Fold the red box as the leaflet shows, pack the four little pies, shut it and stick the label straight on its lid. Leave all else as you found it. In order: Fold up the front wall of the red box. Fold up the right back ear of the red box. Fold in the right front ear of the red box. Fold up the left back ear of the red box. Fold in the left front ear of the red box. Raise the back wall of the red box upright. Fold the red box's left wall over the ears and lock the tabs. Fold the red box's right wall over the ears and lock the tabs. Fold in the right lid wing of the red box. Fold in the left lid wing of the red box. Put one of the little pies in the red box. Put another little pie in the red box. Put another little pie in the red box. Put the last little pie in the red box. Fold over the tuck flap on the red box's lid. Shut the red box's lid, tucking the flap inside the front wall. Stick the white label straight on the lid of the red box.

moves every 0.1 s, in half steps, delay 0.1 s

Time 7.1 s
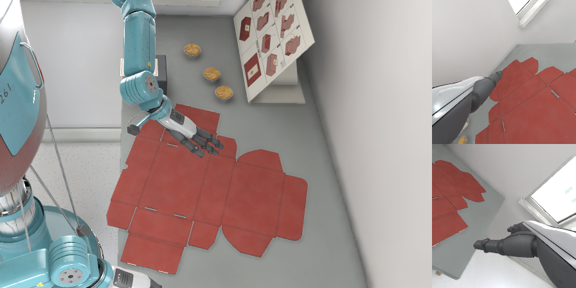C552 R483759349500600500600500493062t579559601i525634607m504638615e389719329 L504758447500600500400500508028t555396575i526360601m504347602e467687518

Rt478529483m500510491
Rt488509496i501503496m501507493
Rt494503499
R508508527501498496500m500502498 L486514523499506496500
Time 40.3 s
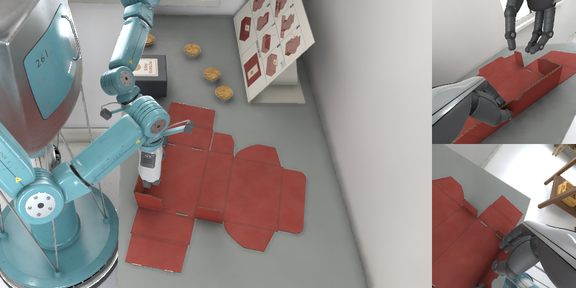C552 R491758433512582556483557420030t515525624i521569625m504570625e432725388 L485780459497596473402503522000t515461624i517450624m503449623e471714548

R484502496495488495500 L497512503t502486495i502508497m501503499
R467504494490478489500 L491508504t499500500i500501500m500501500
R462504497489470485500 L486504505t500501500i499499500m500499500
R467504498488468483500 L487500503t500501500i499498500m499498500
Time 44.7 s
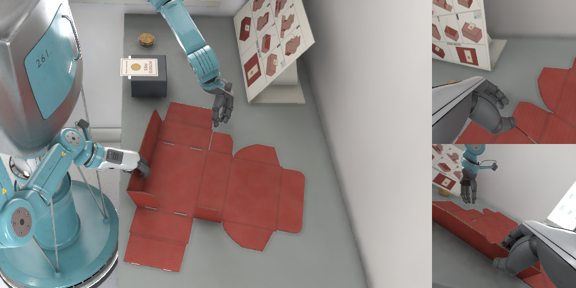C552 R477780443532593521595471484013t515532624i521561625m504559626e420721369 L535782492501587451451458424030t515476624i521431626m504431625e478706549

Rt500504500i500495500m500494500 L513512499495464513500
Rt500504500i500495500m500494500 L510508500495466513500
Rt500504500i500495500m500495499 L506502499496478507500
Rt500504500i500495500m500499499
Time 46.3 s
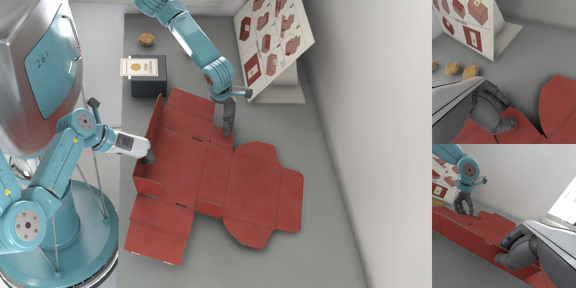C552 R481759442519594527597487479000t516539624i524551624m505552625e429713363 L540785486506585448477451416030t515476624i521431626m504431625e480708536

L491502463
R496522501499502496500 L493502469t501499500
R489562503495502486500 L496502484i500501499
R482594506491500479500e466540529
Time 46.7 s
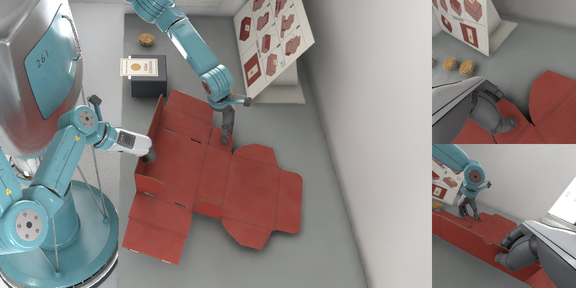C552 R481762442521594526596485478000t516539624i524551625m505552625e426716365 L539785480506585448477451416030t515476624i521430626m504431625e481708532

R478604507487500476500e466542537
R486582505492500490500t503524489i496485493 L500490498500502500500i500501500
R502546500501500515500 L498474491500508498500
R517518496506500532500 L497458481500508498500t500501500
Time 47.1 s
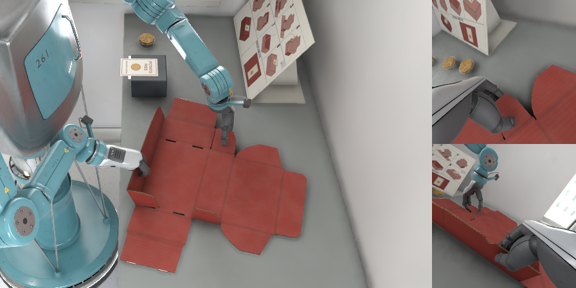C552 R478780443530593521594474479000t516539624i519551624m505552626e422721370 L538784479506585448476451416030t516475624i521430625m504431625e481708533

R521514491506500541500i502487494 L494452468499504498500
R519516490506500534500 L493456453499502498500i500502500e513486491
Rt502525489i501487494 L489468444
L488482439500500498500
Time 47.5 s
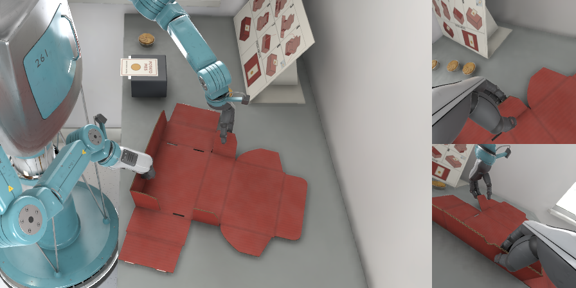C552 R481780443510596525598495479000t517538624i520549624m505550624e427718369 L537776473506585447472451418031t515476624i521430625m504431625e482706533

L487494437499500496500
L487510437499500496500
L486526439499500498500
L488542448499500498500i500499500m500501500
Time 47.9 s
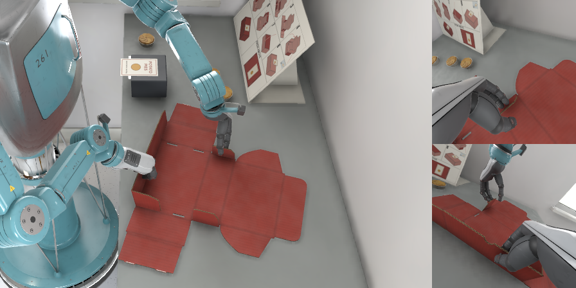C552 R481780443508596526598497479000t516538624i517549624m505550624e428717368 L534774461508584447471451418030t515476624i521432625m504430625e482706524

L492552459499500496500
L494544474
L499522487m500501501
L483496502500500502500
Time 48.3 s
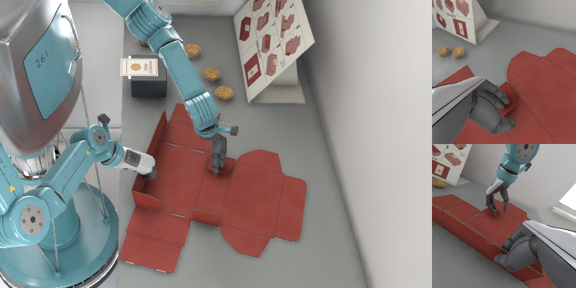C552 R481780443508596526598497479000t516538624i517549624m505550624e428717368 L532783452510584447470451418030t515476624i521431625m504431625e479709512

L452470511499500506500m500500501e505504553
L431454528500500508500e505504580
L435446548500500510500m500499500e503500589
L445446565500500510500
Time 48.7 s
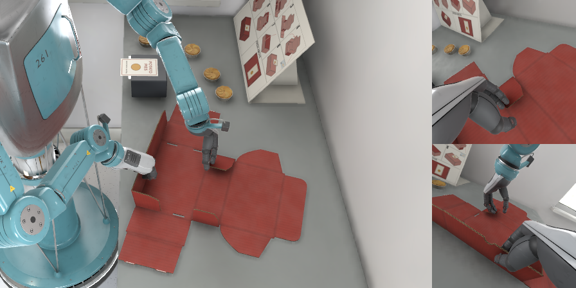C552 R481780443508596526598497479000t516538624i517549624m505550624e428717368 L521776455507584446471450418030t515476624i521431625m504431626e480710526

L453446573500502510500
L456448578500502510500
L460446579498500510500
L456450580500500510500
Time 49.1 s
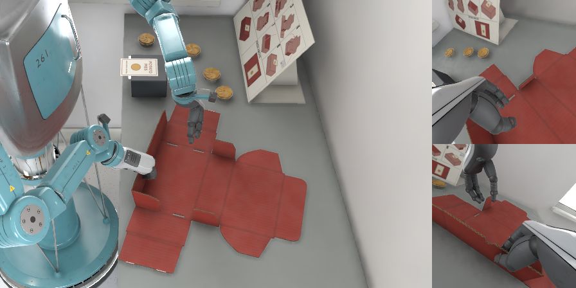C552 R481780443508596526598497479000t516538624i517549624m505550624e428717368 L511765471501584446474448419030t515476624i521431625m504431626e478708545

L452456579500500510500e483472586
L443468574499502512500
L432484568499502512500
L424512549500500510500
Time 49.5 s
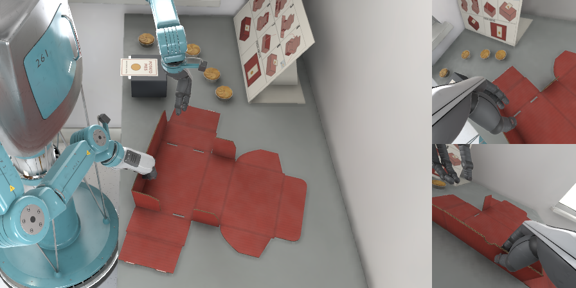C552 R481780443508596526598497479000t516538624i517549624m505550624e428717368 L500757486496583445478445419030t515476624i521431625m504431626e473704562

L425542527500500510500
L441570506500500510500
L465588493500502510500
L500574490498502508500e494520482
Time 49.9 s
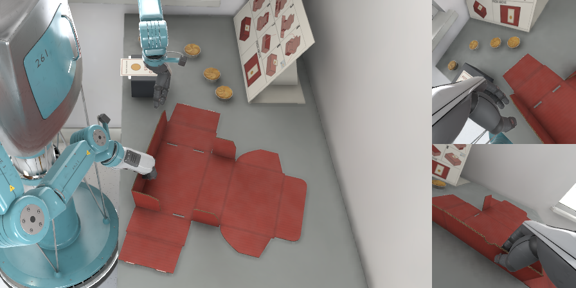C552 R481780443508596526598497479000t516538624i517549624m505550624e428717368 L486767491490582444481443420030t515476624i521431625m504431626e465708566

L541534494499500504500e515502483
L564502489
L568492476
L561492460
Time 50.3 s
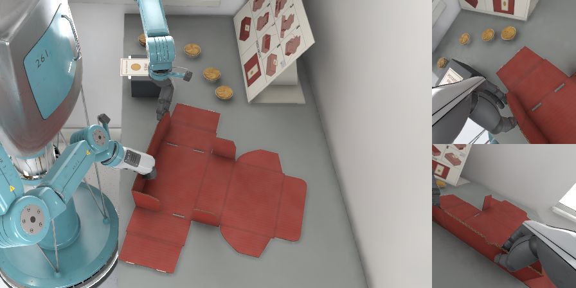C552 R481780443509596526598497479000t516538624i517550624m505550624e428717368 L493774489488582444483442420030t515476624i521431625m504431626e469709560

L549492444
L531494433
L513496429
L493500428
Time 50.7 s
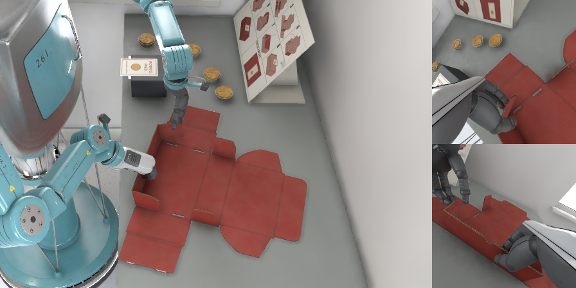C552 R481780443508596526598497479000t516538624i517550624m505550624e428717368 L502772477487582444483442420031t515476624i521430626m504431626e475711548

L478502431i500501500m500500499e508510444
L461504441m500501499e500512457
L447506454e491516469
L449508471m500502500e488518483
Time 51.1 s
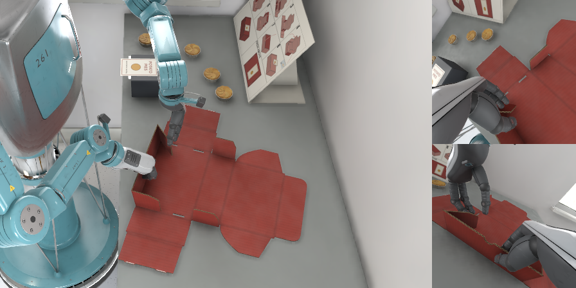C552 R481780443508596526598497479000t516538624i517549624m505550624e428717368 L496773464488582444482443420031t515476624i521431626m504430625e475714538

L473504485
L506490501
L534464514
L542440521
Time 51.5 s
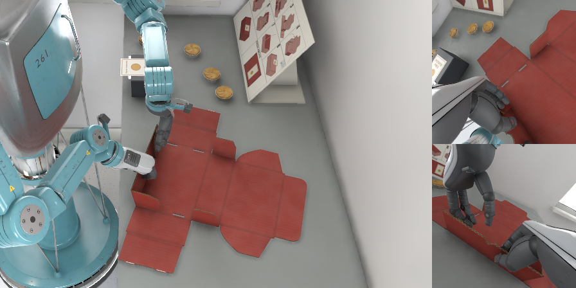C552 R481780443508596526598497479000t516538624i517549624m505550624e428717368 L491772461488582444482443420030t515476624i521431626m504431625e474714537

L531422516
L517432508m500499500
L507466504
L504492501
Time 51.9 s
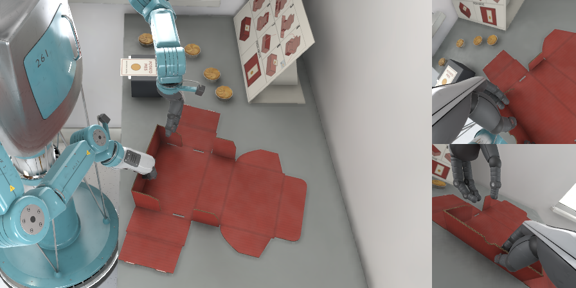C552 R481780443508596526598497479000t516538624i517549624m505550624e428717368 L498758465488582444482442420030t515476624i521431626m504431625e478709540

hold
hold
hold
hold
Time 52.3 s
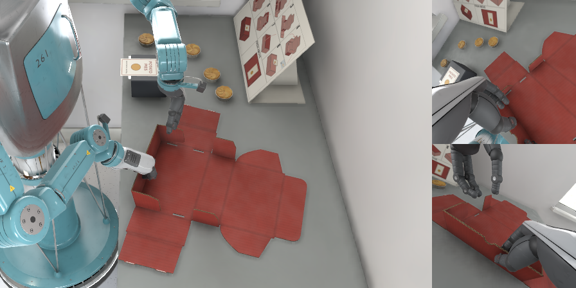C552 R481780443508596526598497479000t516538624i517549624m505550624e428717368 L498757465488582444483443420030t515476624i521431626m504431625e479709540

L502502499
L503504497
hold
hold
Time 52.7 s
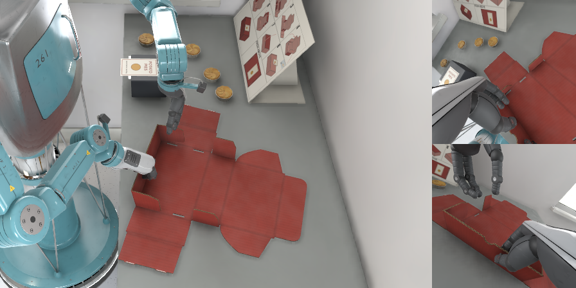C552 R481780443508596526598497479000t516538624i517549624m505550624e428717368 L498758465488582444483442420030t515476624i521431626m504431625e479709540

hold
L517500541502500499500e502486535
L531502582505500495500e496478567
L537504602508500492500e489476578
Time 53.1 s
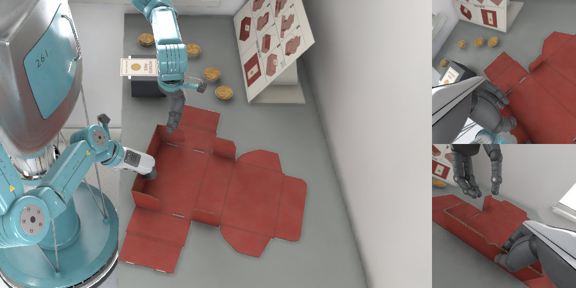C552 R481780443508596526598497479000t516538624i517549624m505550624e428717368 L499758467488582444482443420030t515476624i521431626m504431625e479708542

L533510599511498488500e484478572
L529516598514498487500
L527524599513498489500
L523532598513500489500
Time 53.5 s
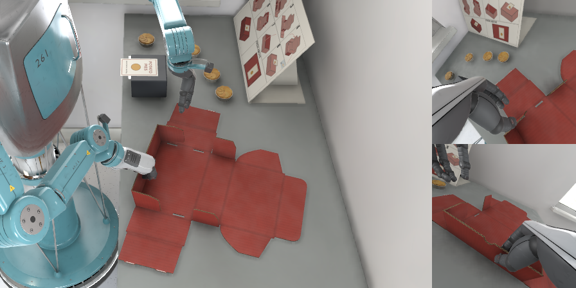C552 R481780443508596526598497479000t516538624i517549624m505550624e428717368 L507760491496587451478452415030t515476624i521431626m504431625e474703561

L522538596514500487500
L517550589514498487500
R497510495 L514564576512498486500
R497484495499502494500e499496494 L509584546509498490500e483516504
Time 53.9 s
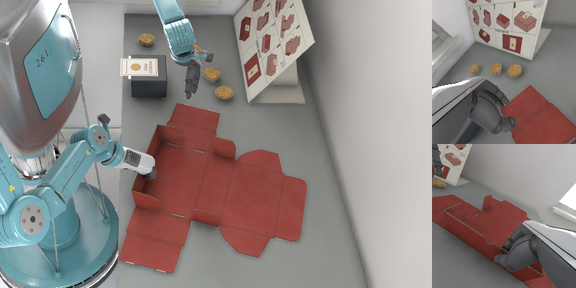C552 R481780443508596526598497479000t516538624i517549624m505550624e428717368 L511768509503591458476460412030t515476624i521431626m504431625e469701569

R497452495499502485500e495492486 L504592517508500494500e492528484
R496426499501500480500e494492482 L500562502e497522481
R496426499501500480500e493492486 L497524497500500498500
R498452500499502485500e496496493 L495504486496500499500
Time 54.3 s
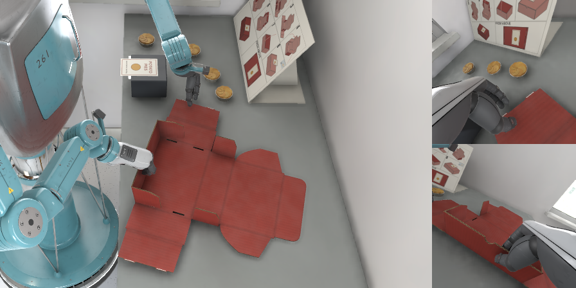C552 R481770442519595525597487479000t516538624i517550624m505551625e427716365 L512784515508593463474466410030t515476624i521431626m504431625e467705568

R500486500 L494502474494500501500
R493526502498500493500 L494502466
R489556503495500488500 L494502466498500501500
R484572504492500484500t503525489i502486493e477530527 L496500476
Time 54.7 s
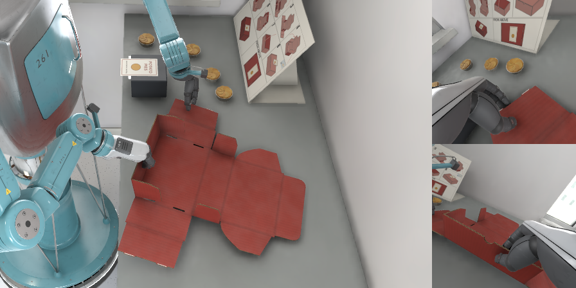C552 R480769442525594524595480478000t515538624i517550624m504551625e424718367 L511785510508592461474464410031t515476624i521430626m504429626e467707565

R486570507493500486500e483526529 L497500489496502501500
R500546502499500506500 L500498502487502503500
R513520499504500526500 L501492504476504504500
R522508495507500537500 L500470500479504503500
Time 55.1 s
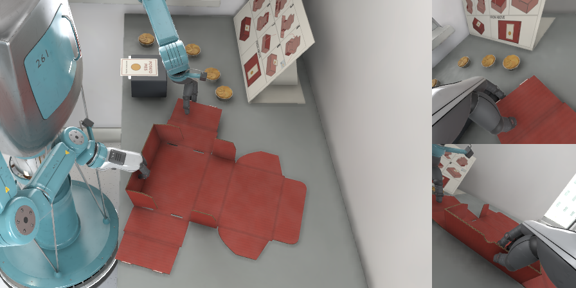C552 R479780443528594521595477479000t518537624i527549624m505549624e424720370 L510784508506589454474457413031t516476624i521430626m504430625e466706567

R522510495507500539500i493486492 L499450494489502501500i500502499
R515510498506500526500 L498440483
L498440475
Rt503526488i499487493 L497440470e520486495
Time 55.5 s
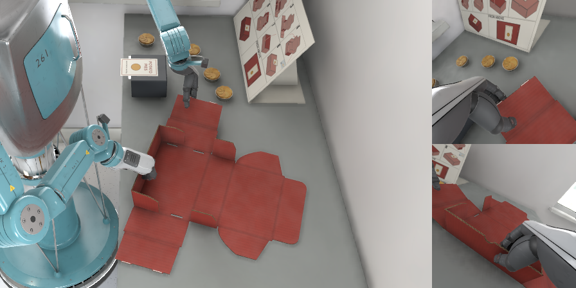C552 R482780443508596526598498478000t516537624i520549623m505549624e428717368 L510774505504585448473451417030t516476624i521431625m504430625e467703570

Ri501488494 L496446468e521488491
L497466479
Ri495485492 L499488489i500501500
R500510502i493484491
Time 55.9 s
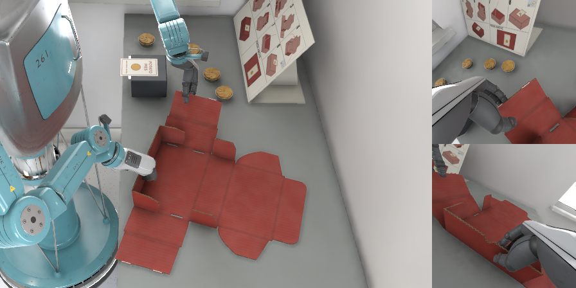C552 R482780442508596526598498478000t519537624i526548623m505549624e428717368 L509765500505585448473451417031t516476624i521431625m504430625e469701569

hold
Rt503526489i498486493
R496510499t502514495i500493497m500496498 L508488510i500502500
R490506500498500501500t501500500i501500500m500499500 L522466526499500498500
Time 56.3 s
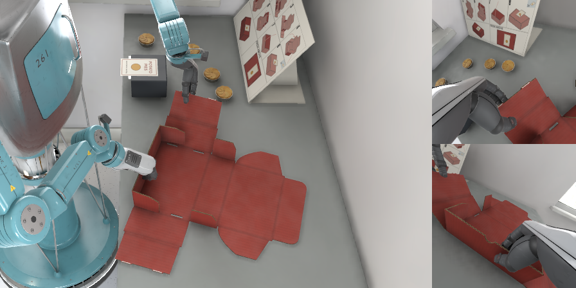C552 R482780442508596526598498478000t517538624i520550623m505550624e428717368 L509765500504585448473451417031t516476624i521430625m504430625e469701569

R485504502t500499500i501501500m500501500 L525454506498502493500
R483500504t500499500i501501500m500501500e500500498 L513460456498502493500
R483496504t500499500i501502500m500502500 L499474411499502494500i500499500
R485492502t500499500i500503500m500502500 L493488393499500494500e536530420
